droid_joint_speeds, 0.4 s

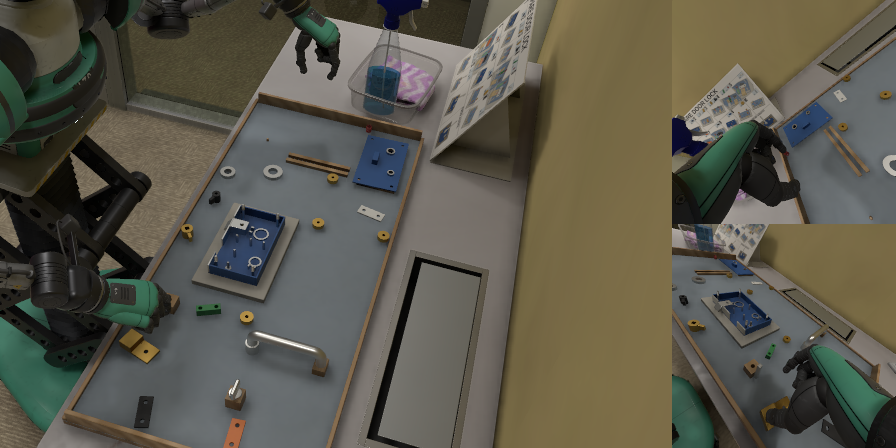R joints 43 103 -71 134 86 -19 7, 331 -257 840, -11 25 -96, 91 42 0, 39, tips 15 10 125, 15 85 126, 7 44 74, -10 40 66, -22 39 59. L joints 5 45 21 125 48 -90 11, 441 377 950, 0 0 -100, -100 0 0, 28, tips 15 -17 124, 15 -76 125, 6 -43 74, -9 -40 66, -21 -39 59. Torso joints 246. Base. Camera 766 -883 1838, -13 68 -72, 96 27 8

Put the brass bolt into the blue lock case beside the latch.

[0.05, -0.10, 0.00, -0.14, 0.66, -0.32, -1.49, 0.56, 0.000, 0.000, 0.000, 0.000, 0.000, 0.000, 0.000, 0.000, 0.000, 0.000, 0.000, 0.000, 0.000, 0.000, 0.000, 0.00, 0.00, 0.00, 0.00, 0.00, 0.00, 0.00, 0.71, 0.000, 0.000, 0.000, 0.000, 0.000, 0.000, 0.000, 0.000, 0.000, 0.000, 0.000, 0.000, 0.000, 0.000, 0.000, 0.000, 0.000, 0.000, 0.000]
